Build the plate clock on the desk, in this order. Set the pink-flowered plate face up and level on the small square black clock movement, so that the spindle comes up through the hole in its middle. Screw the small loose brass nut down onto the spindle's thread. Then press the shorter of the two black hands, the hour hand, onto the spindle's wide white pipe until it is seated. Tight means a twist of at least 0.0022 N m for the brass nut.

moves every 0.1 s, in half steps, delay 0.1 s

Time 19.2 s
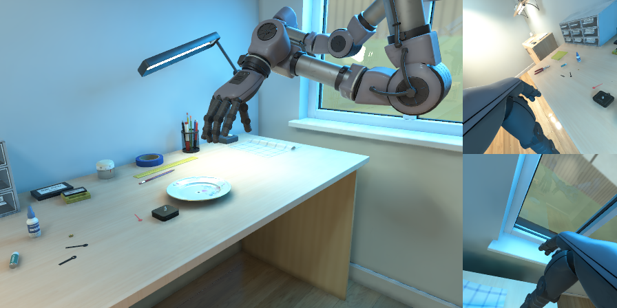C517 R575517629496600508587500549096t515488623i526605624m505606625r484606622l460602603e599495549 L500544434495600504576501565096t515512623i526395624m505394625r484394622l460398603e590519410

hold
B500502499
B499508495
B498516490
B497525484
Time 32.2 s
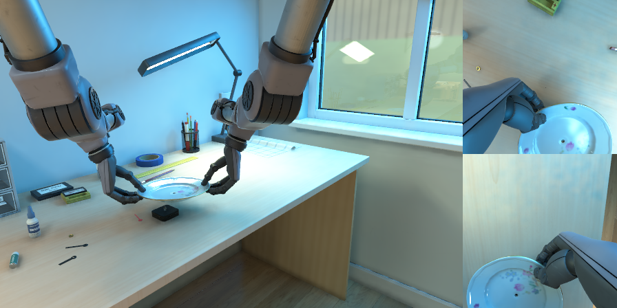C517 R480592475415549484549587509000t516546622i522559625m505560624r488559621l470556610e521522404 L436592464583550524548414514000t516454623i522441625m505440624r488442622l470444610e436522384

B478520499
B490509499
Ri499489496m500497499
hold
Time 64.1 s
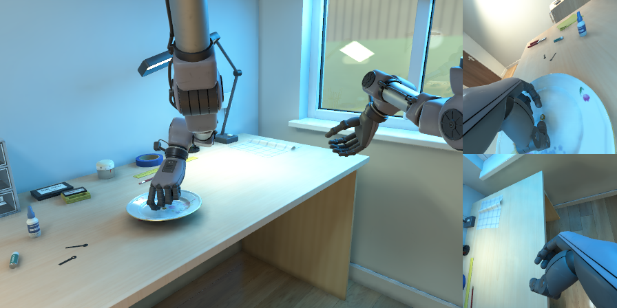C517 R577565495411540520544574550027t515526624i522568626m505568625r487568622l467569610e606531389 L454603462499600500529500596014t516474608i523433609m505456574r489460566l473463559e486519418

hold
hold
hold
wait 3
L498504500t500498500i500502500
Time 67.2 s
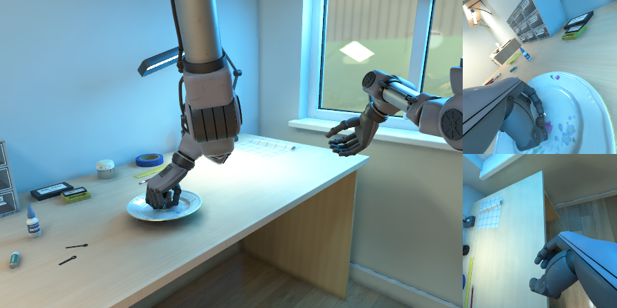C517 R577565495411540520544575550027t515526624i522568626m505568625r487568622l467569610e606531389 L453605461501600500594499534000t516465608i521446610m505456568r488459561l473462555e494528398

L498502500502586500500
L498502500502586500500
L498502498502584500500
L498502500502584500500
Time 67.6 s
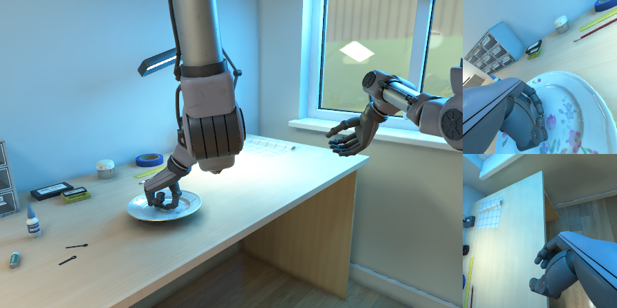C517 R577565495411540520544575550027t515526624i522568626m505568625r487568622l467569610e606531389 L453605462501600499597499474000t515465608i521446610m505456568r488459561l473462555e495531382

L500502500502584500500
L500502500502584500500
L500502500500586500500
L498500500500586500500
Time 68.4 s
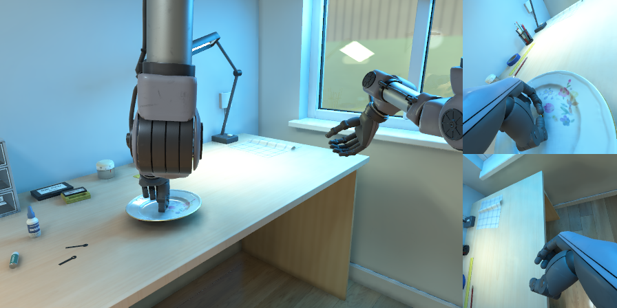C517 R577565495411540520544575550027t515526624i522568626m505568625r487568622l467569610e606531389 L453605462500600500509500400000t515465608i521446610m505456568r488459561l473462555e480531365

L500502502500584498500
L500500502500584498500
L500500502500584498500
L502500502500584498500
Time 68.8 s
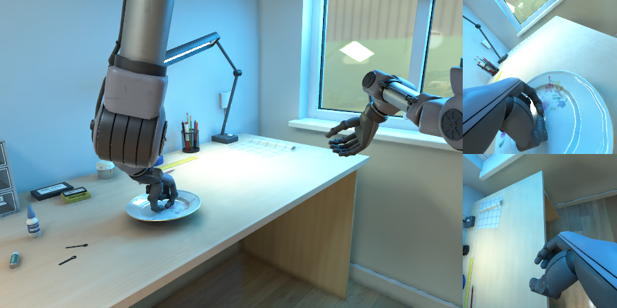C517 R577565495411540520544575550027t515526624i522568626m505568625r487568622l467569610e606531389 L453605462499600500451500413000t515466608i521447610m505456568r488459561l473462555e466529370

L502502502500584498500
L502502502500584498500
L502500500498584498500
L502500500498584500500
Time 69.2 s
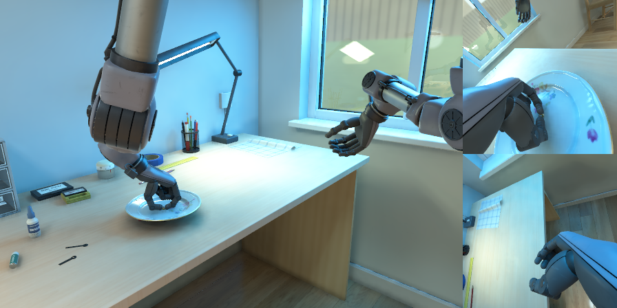C517 R577565495411540520544574550027t515526624i522568626m505568625r487568622l467569610e606531389 L454605462500600501410500456000t516466608i521447610m505456568r488459561l473462555e459526384

L502502500498586500500
L502502500498586500500
L502500500498584500500
L502500500498582500500
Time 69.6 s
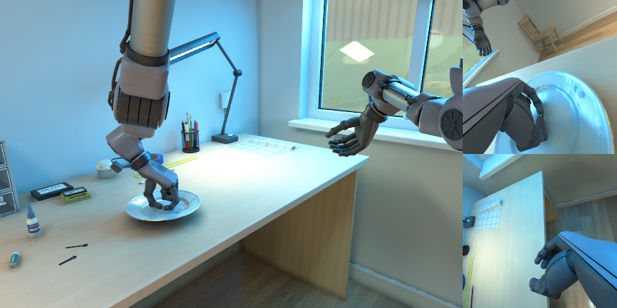C517 R577565495411540521544574550027t515526624i522568626m505568625r487568622l467569610e606531389 L454605462500600500401500516000t515466608i521447610m505456568r488459561l473462555e461522404

L502500500498582500500
L504500500498574500500
L504500500498558500500
L504500500500534500500
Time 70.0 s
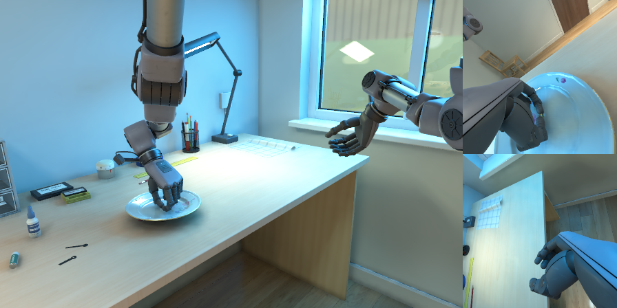C517 R577565495411540521544574550027t515526624i522568626m505568625r487568622l467569610e606531389 L454605462500600500425500566000t515466608i521447610m505456568r488459561l473462555e467515421

L502500500500512500500
Li500505496m500500499r500500499l500500499
hold
Lt501497499i500504497
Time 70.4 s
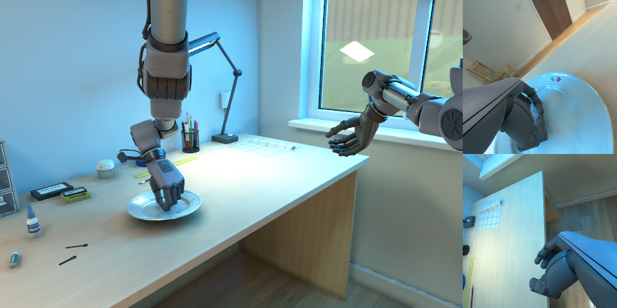C517 R577565495411540520544574550027t515526624i522568626m505568625r487568622l467569610e606531389 L454605462500600500431500573000t515466608i521447610m505456567r488459560l473462554e470512425

Lt500499500i500501499m500500501
Lt500501500i500499500m500500501r500500501l500500501
hold
Lt500502500i500499500
Lt500502500i500498500
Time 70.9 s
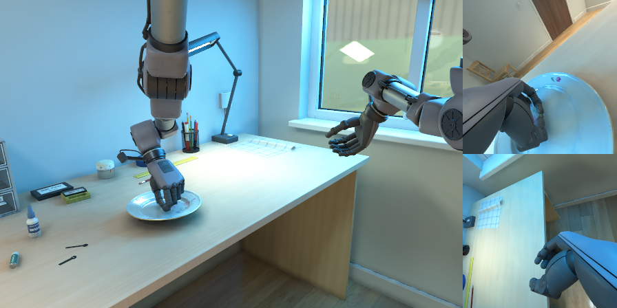C517 R577565495411540520544575550027t515526624i522568626m505568625r487568622l467569610e606531389 L454605462500600500431500573000t515466608i521446610m505456568r488459560l473462555e470512425

Lt500504500i500497500
Lt500506500i501491500m500500503r500501502l500500502
Lt500504500i501493500m500500504r500501504l500501503
Lt500501500m500500505r500501504l500501503
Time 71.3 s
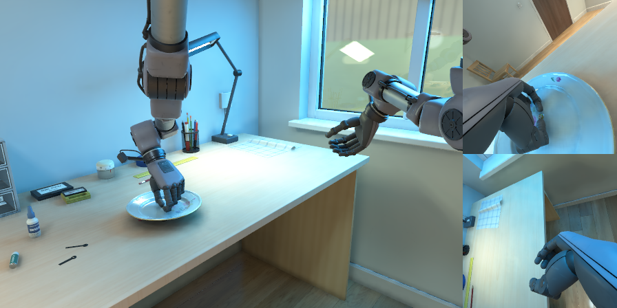C517 R577565495411540520544574550027t515526624i522568626m505568625r487568622l467569610e606531389 L454605462500600500431500573009t515471608i522440610m505457570r489460562l473462556e470512425

L500500500500496500500i500498500r500500503l500500502
L500496500500476500500t500503500i500496500m500500502l500500502
L498492500500450500500t500503500r500500501
L496494498500422500500
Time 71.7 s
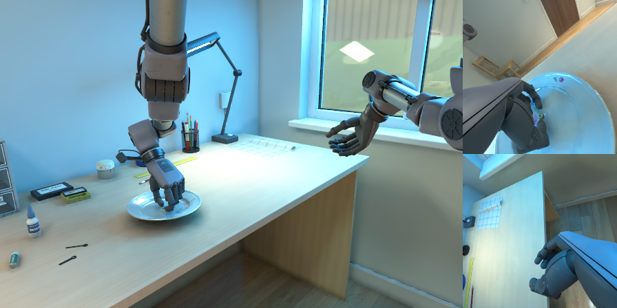C517 R577565495411540520544574550027t515526624i522568626m505568625r487568622l467569610e606531389 L455605463500600500423500564013t515473608i523435610m505457574r489460565l473462559e469513423

L496494500500402500500
L498496500500392498500
L500498500500390498500
L498500498500390498500
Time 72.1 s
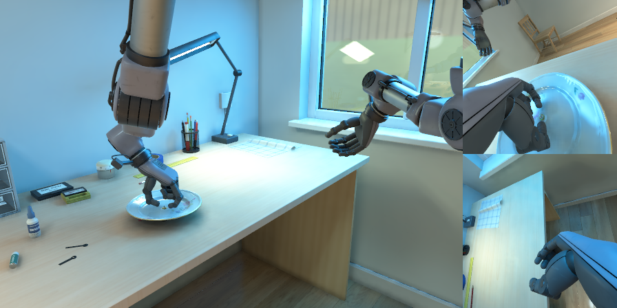C517 R577565495410540520544575550027t515526624i522568626m505568625r487568622l467569610e606531389 L454604463499600499400499500015t515474608i523433610m505457574r489460566l473462560e461522403

L498500498502390498500
L498500498502390498500
L500500500502390498500
L500500500502390500500
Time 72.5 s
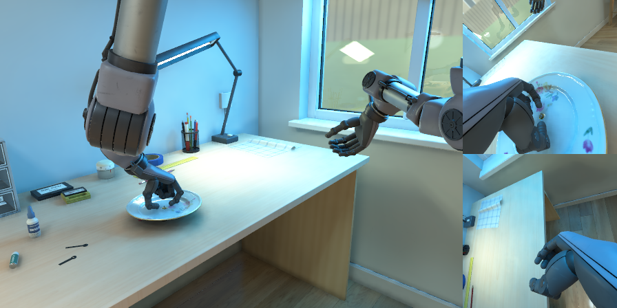C517 R577565495410540520544575550027t515526624i522568626m505568625r487568622l467569610e606531389 L453604462500600498430499428015t515474608i523433610m505457574r489460566l473462560e459527380

L500500498502392500500
L500500498504394502500
L500500500502398502500
L502500500502400502500
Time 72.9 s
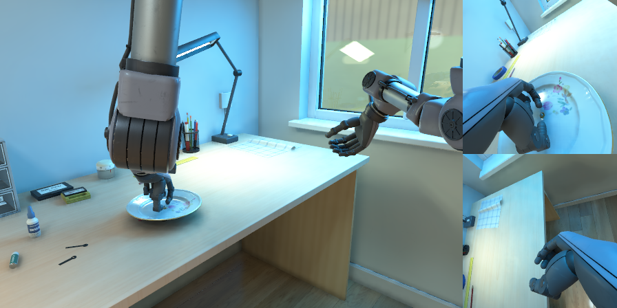C517 R577565495410540520544575550027t515526624i522568626m505568625r487568622l467569610e606531389 L453604462501600499500499400015t515474608i523433610m505457574r489460566l473462560e472530366

L500500500502402502500
L502502498500400502500
L502502498500396502500
L502500502500392502500
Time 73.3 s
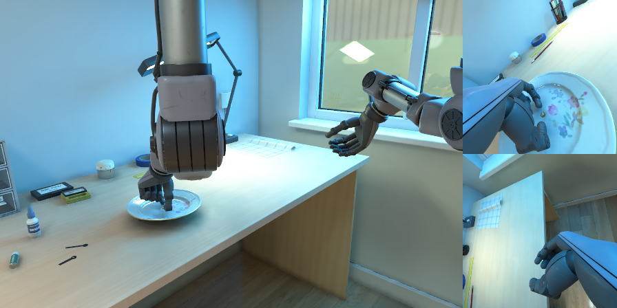C517 R577565495411540520544575550027t515526624i522568626m505568625r487568622l467569610e606531389 L453604461502600500566498425015t515474608i523433610m505457574r489460566l473462560e488531367

L502500500498392502500
L502498500498392504500
L502498500498388504500
L502498500498390502500
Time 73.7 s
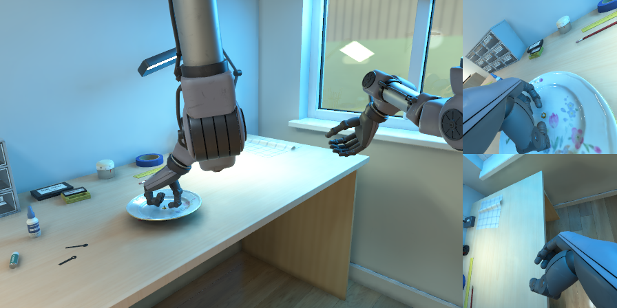C517 R577565495411540521544574550027t515526624i522568626m505568625r487568622l467569610e606531389 L453604461501600501600499493015t515474608i523433610m505457574r489460566l473462560e495531381

L504500502498388500500
L504500502498390500500
L502498502496390500500
L502498500496398500500
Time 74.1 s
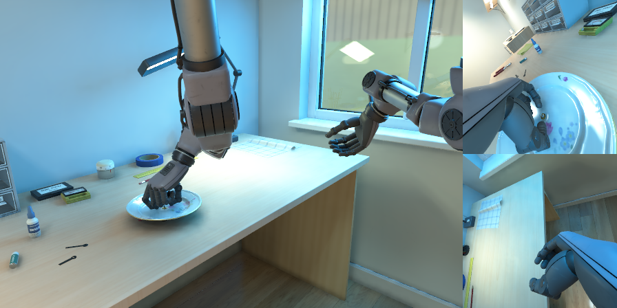C517 R577565495411540521545574550027t515526624i522568626m505568625r487568622l467569610e606531389 L454604462500600501574499567015t515474608i523433610m505457574r489460566l473462560e493526402

L500496500496414500500
L502498498498440500500
L500498500498470500500
hold
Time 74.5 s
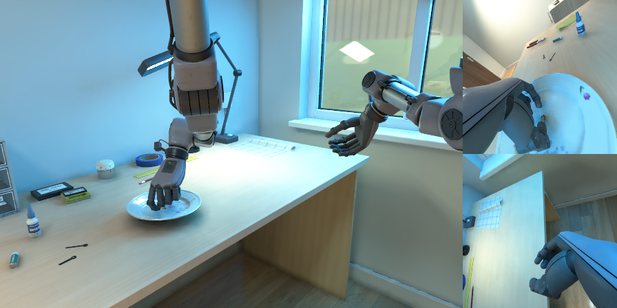C517 R577565495411540520544574550027t515526624i522568626m505568625r487568622l467569610e606531389 L454604462500600501530499595015t515474608i523433610m505457574r489460566l473462560e486519417

hold
hold
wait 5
L498504500t500499500i500501500
L498510502t501497500i500503499l500500499
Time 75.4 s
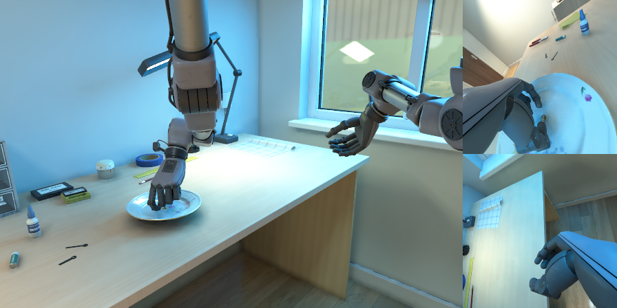C517 R577565495411540520544575550027t515526624i522568626m505568625r487568622l467569610e606531389 L454604462500600500529500596015t515474608i523433610m505457574r489460566l473462560e485518419

L498510502t500499500i500502500l500500499
L500506502t500496500i500504500l500500501
Li500505500l500500501
Lt500497500i500505500
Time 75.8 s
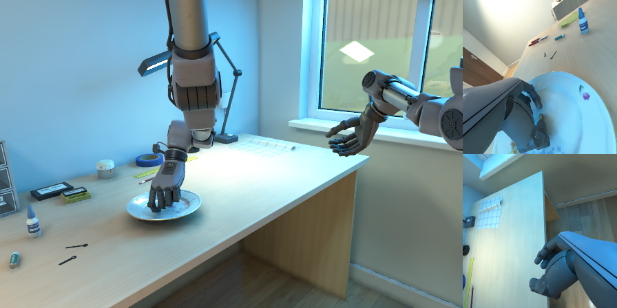C517 R577565495411540520544574550027t515526624i522568626m505568625r487568622l467569610e606531389 L454605462500600500529500596011t515472608i522436610m505457574r489460566l473462559e485517421

Lt500497500i499505500
Lt500497500i500505500
Lt500497500i500505500
Lt500497500i499505500
